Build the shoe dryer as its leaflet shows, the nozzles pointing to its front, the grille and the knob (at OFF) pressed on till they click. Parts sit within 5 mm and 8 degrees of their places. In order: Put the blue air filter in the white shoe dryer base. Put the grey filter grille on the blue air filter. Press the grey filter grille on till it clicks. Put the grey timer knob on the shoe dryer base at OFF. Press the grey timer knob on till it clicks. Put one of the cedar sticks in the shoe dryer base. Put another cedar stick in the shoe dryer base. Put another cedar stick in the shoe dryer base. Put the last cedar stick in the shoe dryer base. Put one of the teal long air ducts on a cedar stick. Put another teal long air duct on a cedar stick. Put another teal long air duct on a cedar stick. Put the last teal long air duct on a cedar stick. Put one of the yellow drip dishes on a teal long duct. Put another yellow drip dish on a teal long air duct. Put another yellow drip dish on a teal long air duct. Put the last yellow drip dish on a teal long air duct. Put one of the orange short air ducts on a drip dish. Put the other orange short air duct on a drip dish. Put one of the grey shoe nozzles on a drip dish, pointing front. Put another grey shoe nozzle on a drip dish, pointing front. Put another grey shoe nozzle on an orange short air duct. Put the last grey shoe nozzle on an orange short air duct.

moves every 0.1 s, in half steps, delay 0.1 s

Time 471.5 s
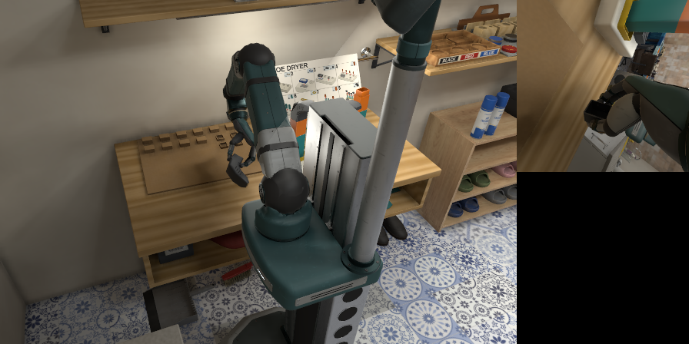C538 R485710535455563437589527464030t515525624i524570625m506570625e499611508

R533508478479522475500t504529490i498484495
R533512478482520477500
R529534479482518479500
R522554484487512484500
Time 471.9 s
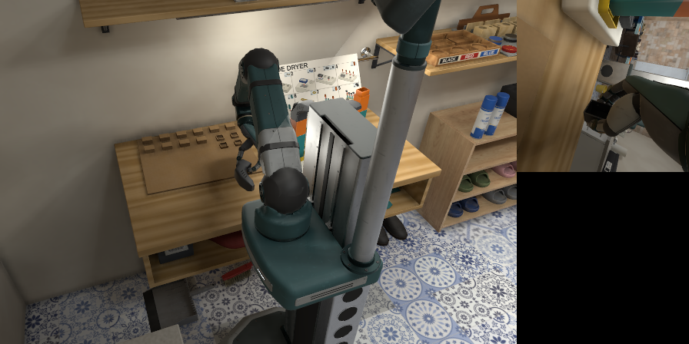C538 R492714530456562435585506448030t515524624i524569625m506569625e502617513

R513556492492506491500
R504544497497502496500
R500524498
hold
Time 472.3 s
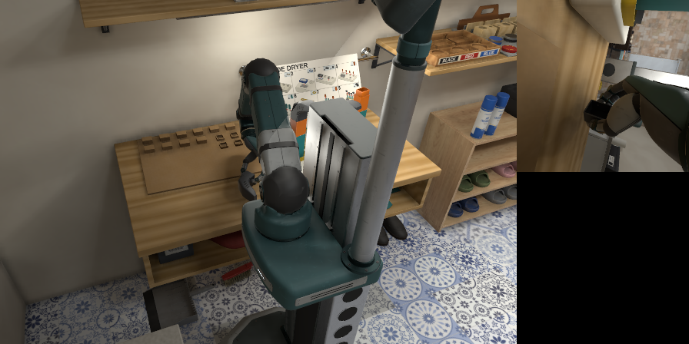C538 R494724529457561434584500445030t515524624i524569625m506569625e503624517

hold
R500500500
R500502500
R500512500
R500524500
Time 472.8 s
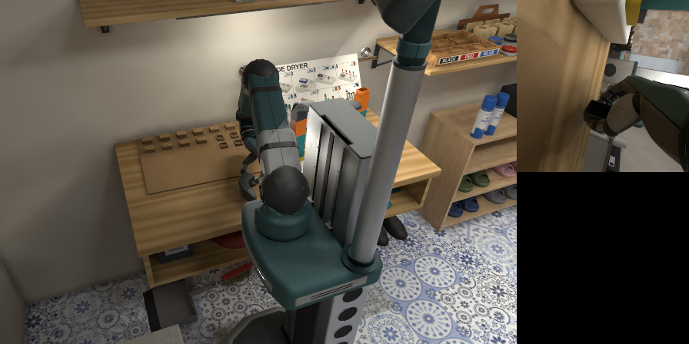C538 R494725529457562434584500445030t515524624i524569625m506569625e502625517

R500526502
R500522502
hold
hold
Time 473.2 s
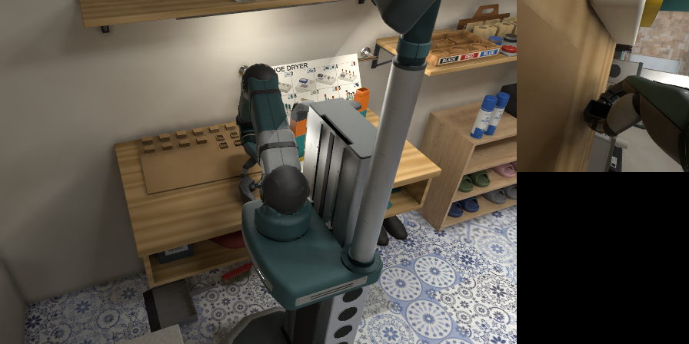C538 R494729529457561434584500445030t515524624i524569625m506569625e502628518

hold
R500502500t502522494i498488497m500490497
Rt501508498i499496499m500496499
Rt500499500i500501500m500501500
Rt500497500i501503500m500503500
Rt500496500i501505500m500505500
Rt501491500i500509500m500509500
Rt501493500i500506500m500506500
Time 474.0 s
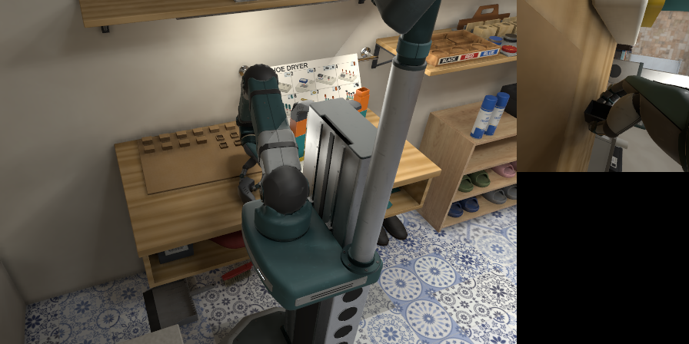C538 R494729529457561434584500445042t515519624i524576625m506575625e502628518

Rt500496500
hold
hold
R500496500t500501500
R500480500
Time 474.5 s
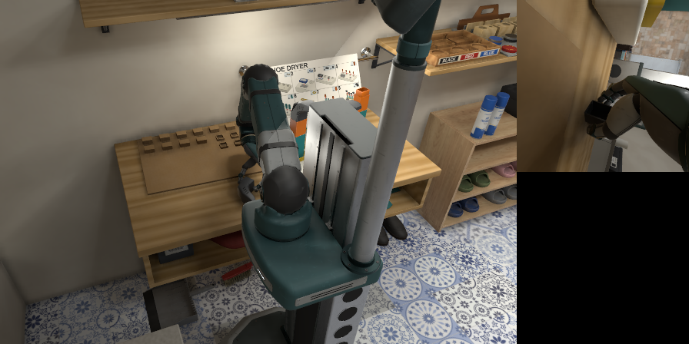C538 R494729529457561434584500445049t515515624i524579625m506578625e502628518

R500460498
R500438498
R498428500501498504500
R486448502506490513500t500508500i500496500m500496500
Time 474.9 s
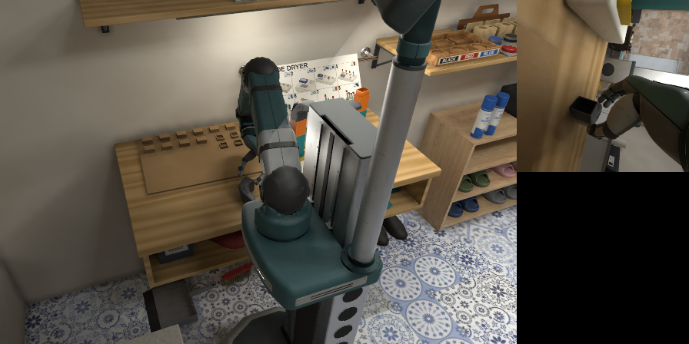C538 R494717529457561434584501446048t515515624i524579625m506578625e503619514

R472476505510482521500t500502500i500497500m500497500
R465494506513476526500t501511499i499494500m500495499
R465502506513474528500t500498500i500499500m501500500
R466502504513474526500i500501500m500501500
